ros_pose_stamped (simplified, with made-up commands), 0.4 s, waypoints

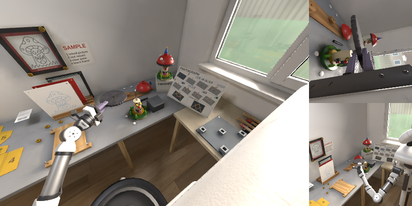R 769 -28 996, 63 -77 -8, 5 -7 100, 12. Base. Head -31 43. Camera 241 -43 1416, 63 -38 -68, -52 -85 0
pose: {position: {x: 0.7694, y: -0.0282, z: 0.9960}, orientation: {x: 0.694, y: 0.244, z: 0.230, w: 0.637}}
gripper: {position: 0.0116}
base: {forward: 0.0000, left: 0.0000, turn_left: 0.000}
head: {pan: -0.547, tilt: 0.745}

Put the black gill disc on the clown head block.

pose: {position: {x: 0.7000, y: -0.0699, z: 1.0162}, orientation: {x: 0.673, y: 0.234, z: 0.235, w: 0.661}}
gripper: {position: 0.0004}
base: {forward: 0.0002, left: 0.0001, turn_left: 0.000}
head: {pan: -0.546, tilt: 0.745}
